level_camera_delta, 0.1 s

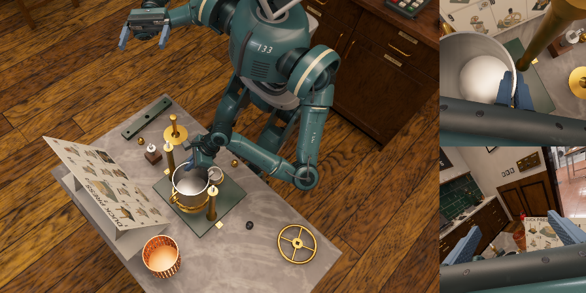R -193 671 720, -13 7 -99, -97 20 14, 110. L -72 1043 529, -53 84 -12, -11 8 99, 6. Base. Camera 1178, 3 86 51, 100 -4 0

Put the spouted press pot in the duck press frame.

R500500501500500500500 L501504500498500500494 B500500500
